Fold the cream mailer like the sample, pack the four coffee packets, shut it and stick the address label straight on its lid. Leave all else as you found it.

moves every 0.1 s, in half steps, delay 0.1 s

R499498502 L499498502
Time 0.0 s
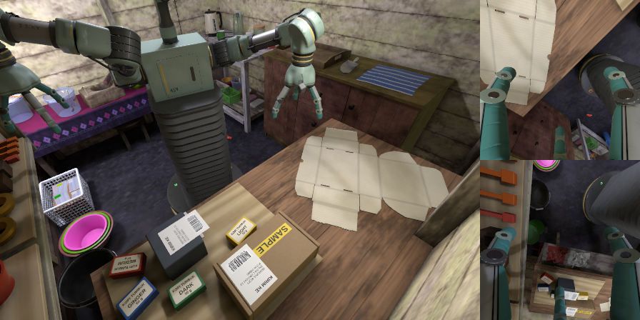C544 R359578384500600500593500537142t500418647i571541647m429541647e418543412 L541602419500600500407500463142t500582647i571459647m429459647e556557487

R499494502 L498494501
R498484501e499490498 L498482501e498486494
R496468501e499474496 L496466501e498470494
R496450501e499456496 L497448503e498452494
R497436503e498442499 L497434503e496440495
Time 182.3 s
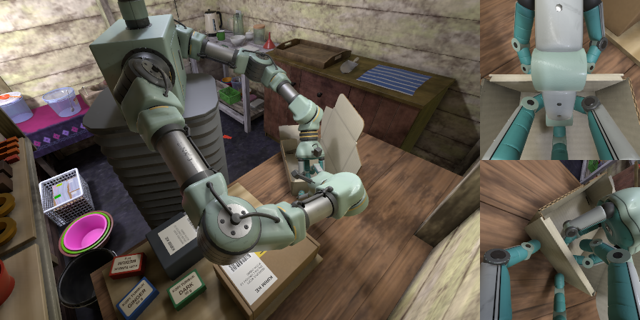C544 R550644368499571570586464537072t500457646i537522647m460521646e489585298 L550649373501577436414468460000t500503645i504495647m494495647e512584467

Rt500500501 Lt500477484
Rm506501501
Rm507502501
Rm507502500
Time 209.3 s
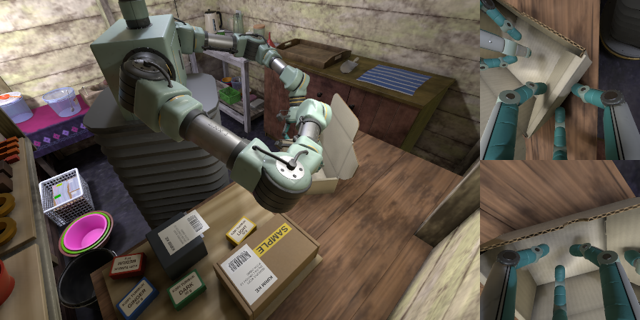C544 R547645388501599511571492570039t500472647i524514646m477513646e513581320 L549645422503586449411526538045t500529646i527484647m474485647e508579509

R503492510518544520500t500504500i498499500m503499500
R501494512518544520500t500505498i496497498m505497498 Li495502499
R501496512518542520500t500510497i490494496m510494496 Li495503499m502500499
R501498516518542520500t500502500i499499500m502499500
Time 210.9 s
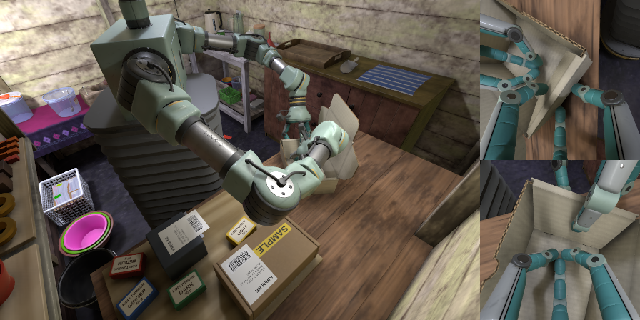C544 R548648402491583555597521484005t500489646i509505645m492505645e507589317 L549645422503586449411526538043t500529646i526486646m474486647e508578509

R500506527518540518500t500504500i498499501m502498501 Li494502499
R498506521512530513500m500500503
Rt500501502
Rt500504501i497498501m503498501
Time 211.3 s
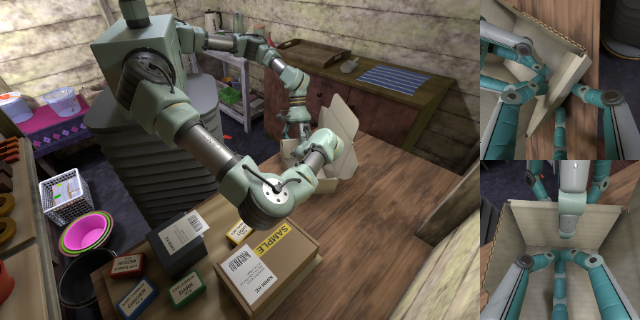C544 R549649406496577563589532467001t500491646i508505646m493504647e505592317 L549645422503586449411526538043t500529646i525486647m474485647e508578509

Ri496498500 Lm505499499
R498496501t500503499m503498498
Rt500507497i494496497m508495496 Li496502498
Rt500506497i494497497m507496496
Rt500507497i494496496m507495496
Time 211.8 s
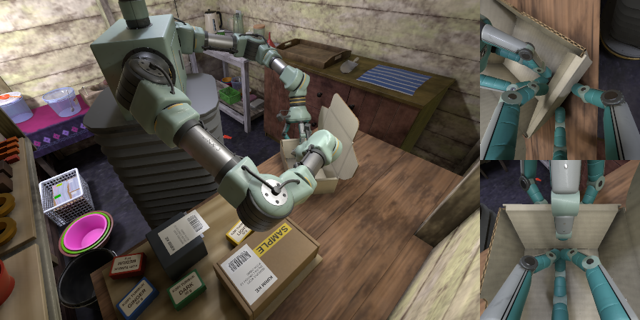C544 R549649406496577564588532466000t500493648i507504648m494504648e505592317 L549645422503586449411526538043t500529646i525486647m474485647e508579509

Rt500506497m507496496 L495498504
Ri494497497
Li496501499m505500499
Rm507495496
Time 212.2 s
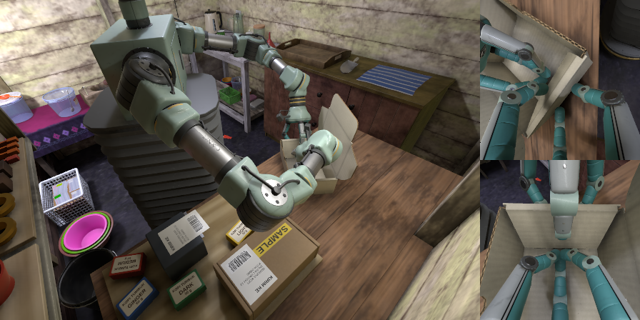C544 R549649406496577564588532466000t500493648i507504647m494504648e505592316 L549645422503586449411526538043t500529646i525486646m475485647e508579509

Rm506496496
Rt500505497
hold
R497498503
R496498514502502499500
R495500526502504499500 L496496501498500501500t500503500i499500499m501499500
R495500533i495496497 L496496501494500500500
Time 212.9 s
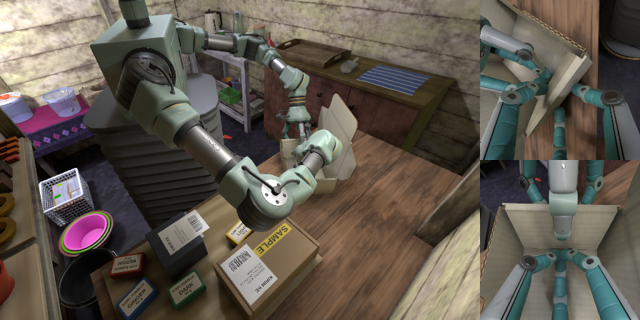C544 R549649407497577564588533466000t500493647i507504647m494504648e505592317 L549645422503586449411526538043t500530646i526485647m475485647e508579509

R496500530499504498500 L497496503487502500500t500503500i500499499m499499500
R497498524t500511494i487492491m514492491 L497494503481502499500t500505500i505497500m496497500
Rt500518489i479488484m522487484 L497494503477502499500t500502500i505498501
R497498511t500520488i476486482m525485481 L496494501475502499500t500507500i508496501m492494500
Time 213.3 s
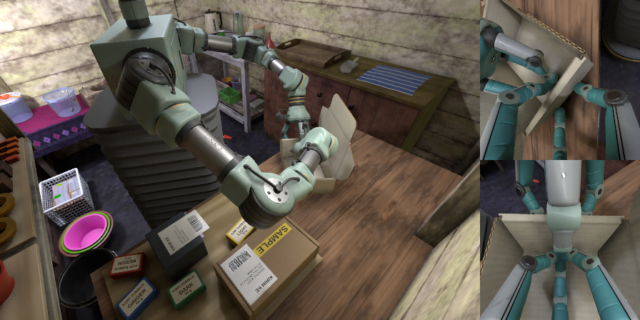C544 R549649411498577564588532464000t500494647i506504647m495504647e506593319 L549645422503582442412529537051t500535646i528483646m472483647e506582512

R498498507t500517490i480488485m522487484 L496494501475502499500t500504500i504498500m495496499
R498498507t500520488i477486482m524485481 L496494501477504499500t500510500i508496500m490493499
R498498509t500522486i474485479m527483478 L496494501477502499500t500509500i506497500m491494499
R499498511t500524485i472483476m529482475 L496494499483502499500t500508500m492495500
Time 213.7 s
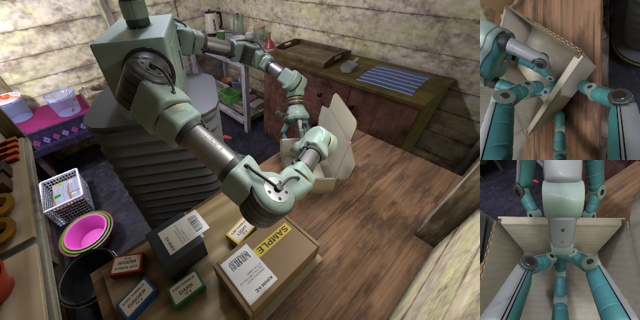C544 R549649412498577564588532464000t500495646i506504647m495504647e506593319 L548644422502573432412534534070t500544646i535480647m462478646e502588515

R498498515t500525483i470482473m531481472 L498496499
R497498518 L496498495i499500500
R498496521 Lt500493499i492505498m509505499
R497496526 L495498491t500484498i483510496m520511497
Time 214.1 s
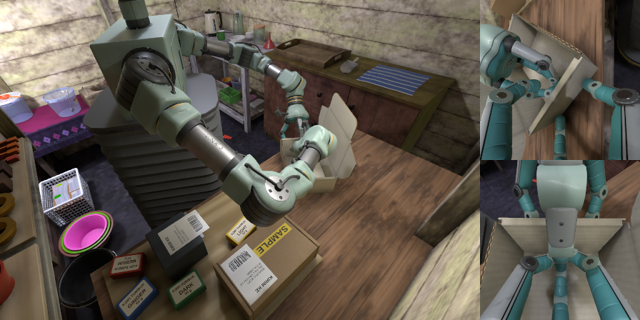C544 R549649413499577564588531464000t500496646i505504646m495505647e507593320 L549644422502571429413536533075t500547646i535480646m458476646e501589516

R498496530 L495500491498500501500t500476495i475514491m529516493
R497496532m531480471 L496498487t500479496i483509494m526513494
R495496533 Lt500487498i498501500m516505497
R494496535 L495494476t500490499i498501501m510499500
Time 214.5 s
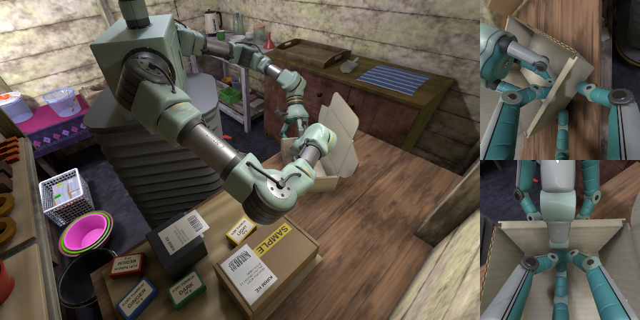C544 R549649414499578563588531463000t500497645i505506646m495506647e508593321 L549644423502572430413535533044t500537645i519489642m470490643e501589516

R493496540 L495494475t500492500i501500502m506496501
R494496542 L494496473t500494500i502499502m504495502
R492496544 L493496471t500495500i504498502m503494502
R494498542 Lt500502500i513492502m497490502
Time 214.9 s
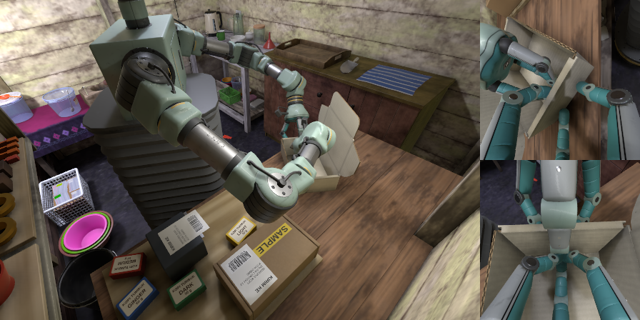C544 R549649415499578562588530463000t500498645i504507646m495506647e508593322 L549644423502572431413535534046t500538646i521488644m469491644e501589516

Lt500503500i513492502m496489503
R494498537 Lt500503500i511493501m496488503
hold
L491498471t500502501i503498500m498487503
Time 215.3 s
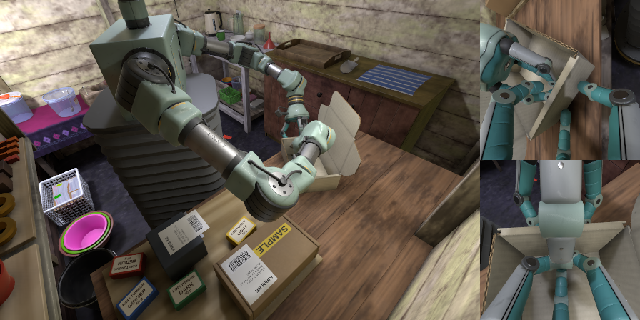C544 R549649416499578562588531462000t500499644i504507646m495507647e509593323 L549644423502573431413535534060t500540645i534480646m466492643e502589516

Lt500502501i502499500m498487503
R493496533
R493494533 L491500471
R493492533 L491502471t500502501
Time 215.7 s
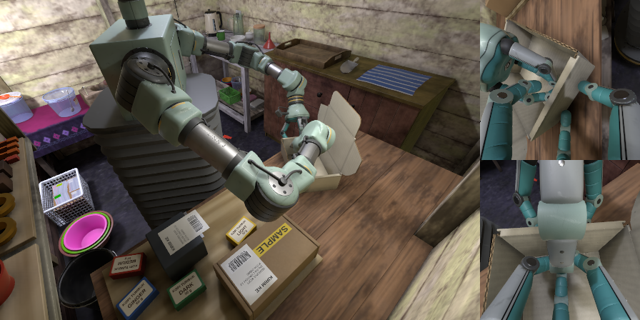C544 R549649416499578562587531462000t500499644i504507646m495507647e509593323 L549644423502573431413535534062t500540645i535479646m464492643e502589516

R493490531 L490504472i501500500
R494486529 L490506472
R495484525 L490508474m500487503
R493484519 L493508475
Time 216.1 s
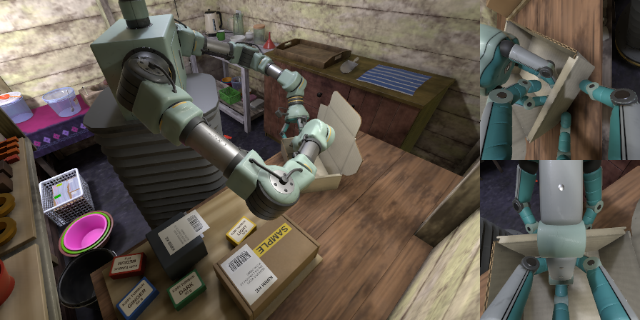C544 R549648418499578563588531463000t500499644i504507646m495507647e509593323 L549645423502572431412535533071t500544646i536479646m457488645e501589515

R493486519 L494504479t500497500i499500500m508492501
R492490515 L495502483t500494500i495503500m513495501
Lt500486499i484509498m520500499
hold
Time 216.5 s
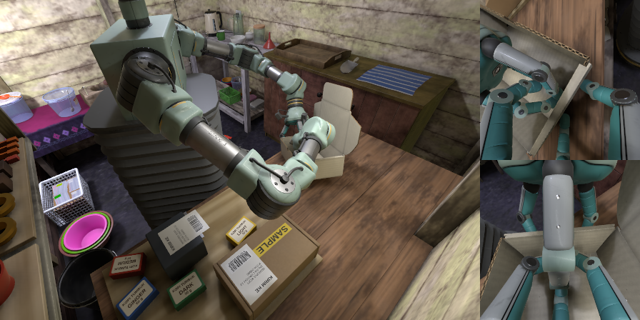C544 R549646419499577563588531463000t500498645i505507646m495506647e510593323 L549646421502571430412535533066t500542646i531482646m458485646e501591515

Li490506499m517501499
Lt500492499i498501500m513500499
Lt500494499i501500500m511499499
Lt500495500i502499501m510498500
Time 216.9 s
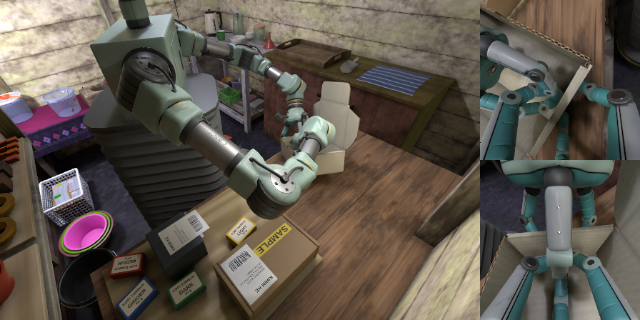C544 R549646419499577563588531463000t500498645i505507646m495506647e510592323 L549647421502571430412535533058t500540647i525485646m460485647e501591515

R495504510
R495506510 L495492489t500495500i502500501m509497500
R495508510 L495490489
R495510510 Lt500496499
L497488490i501500500
R494512508
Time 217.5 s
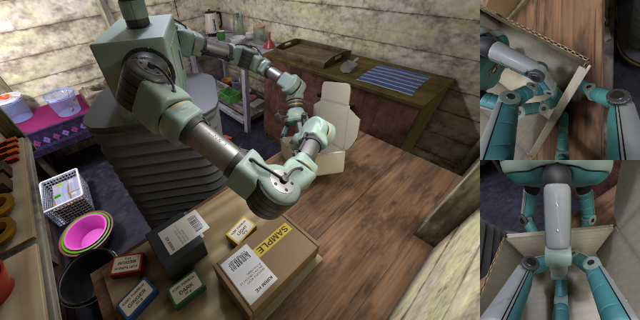C544 R549646418499577564588531463000t500498645i505506646m495506647e510593323 L548646421502571430412535533059t500539647i526484646m460485647e501591515

R494514508 L498486492
R494516508 Li501500500
R494518508 L498484492
hold
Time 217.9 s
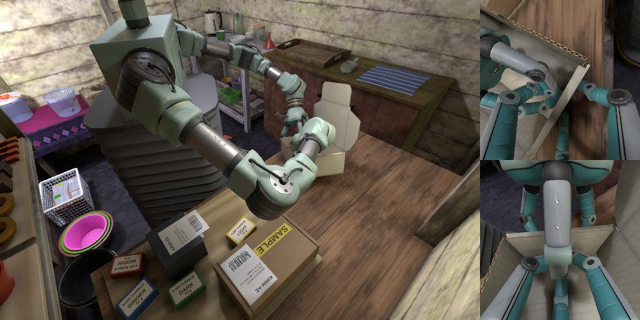C544 R549647418499577564588531463000t500498645i505506646m495506647e509593323 L549646421502571430412535533060t500540647i526484647m460485647e501591515

R493514511 L498484492
R493510511 Lt500503500i510495500m504493500
L495488491
hold
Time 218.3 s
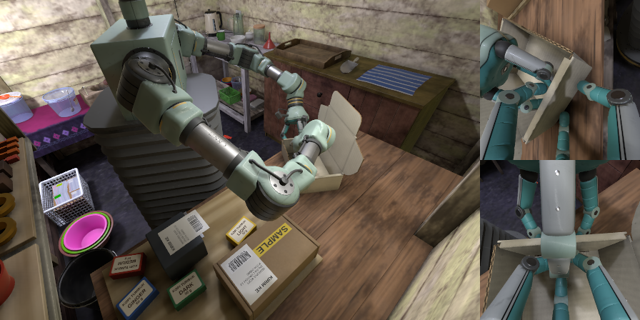C544 R549649418499577564588531463000t500498645i505506647m495506647e509594323 L549645422502571430412535533064t500541647i531482647m459486647e501590515

hold
hold
hold
R495500506 L497496497
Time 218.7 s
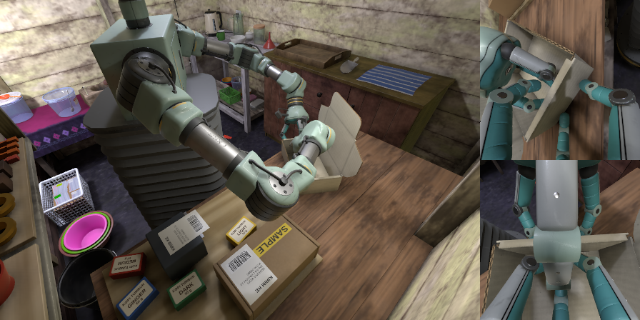C544 R549649418499577564588531464000t500498645i505506647m495506647e509594323 L549645422502571430412535533070t500543647i537479647m458486647e501590516

R499498496500500500500 L497496503500500500500e502496499
R501496477500496500500 L497490505e502492501
R506492457500494500500m531479471 L495484506e505486503
R511490438500490500500t500516489i477484481m524483479 L497478505i501500500m502497500
R511488432500488500500t500503496i491492493m510492492 L498476507498500499500t500501500i501499500m500498500
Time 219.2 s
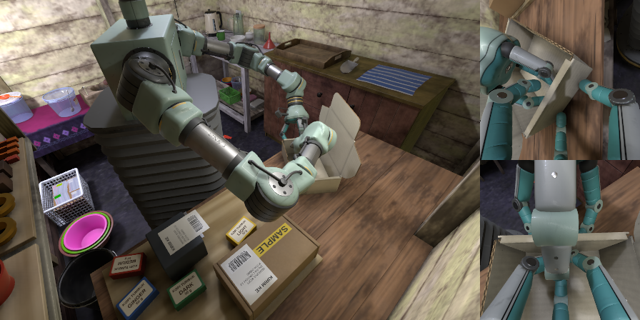C544 R550648414498577564588532465000t500497646i505506647m495506647e508593321 L548644422502571430412535533069t500543647i537479647m463479647e502588516

R508486435494478495500t500492501i504500500m496500499 L499470511491498498500
R502482443490468488500t500495501 L501466516485494498500
R499478448484460482500t500493501i506503500m494503500 L503462518479490500500
R496478451482456480500i504502500m496502500 L503464518481490499500t500501500i501500500m499500500
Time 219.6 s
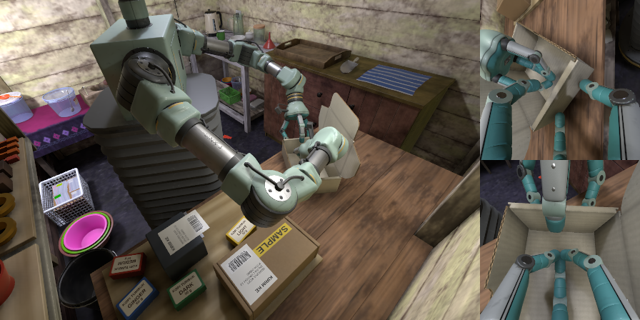C544 R551647404493579561593528475003t500491646i508505646m492505646e507589317 L549639424504568427412537529071t500544647i537478647m462478647e500588520

R495478454481454478500t500494500i505503500m495503500 L501468510498494501500
R495480454481454478500 L500474500517496501500
R496482457481454478500t500496500i504502500m496502500 L500478492534498502500
R495486462481456478500t500496500i504502500m496502500 L499484488540500503500i501499500m499499500
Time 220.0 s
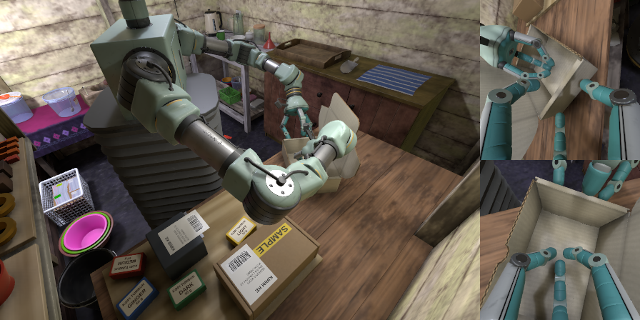C544 R551644396489585551599515497015t500484647i513508646m487508646e508585316 L550635425506567426411537526072t500544647i538478647m462478647e501584521

R493488471481456478500t500496500i504502500m496502500 L499486488542500502500
R493492477481456478500t500496500i504502500m496502500 L499486490542500502500
R493494483481454478500t500496500i504502500m497502500 L499484490545500503500
R492496488481454478500t500496500i504502500m496502500 L499484490545500503500t500501500i501500500
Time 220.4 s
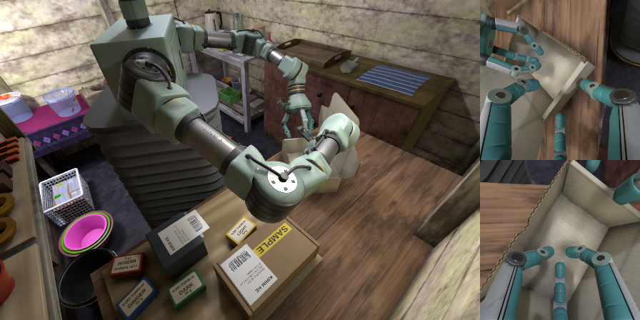C544 R550643391488591539598504520025t500479647i518510646m482510646e509582316 L550633423505582443410529533073t500544647i539478646m461478647e508572514

R493498490479454479500t500497500m497502500 L499486490545500503500
R493498490479456479500t500496500i504502500m496502500 L499486490542500502500
R493496490481456478500 L499486488542500502500
R493498490481456478500t500496500i504502500m496502500e508504512 L499486488542500502500t500501500i501499500m499499500
